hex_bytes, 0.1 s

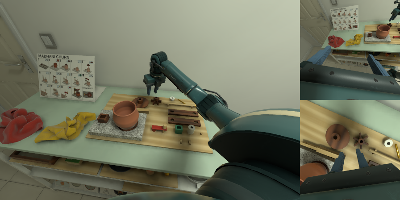R 12 395 569, -14 98 17, 88 4 48, 36. L -406 117 -17, -14 52 85, 93 37 -7, 110. Base. Head -32 39. Camera 519, 0 63 78, 100 0 0

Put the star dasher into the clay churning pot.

83C8808587E07C1858AD4800800800800800800000800800800800800
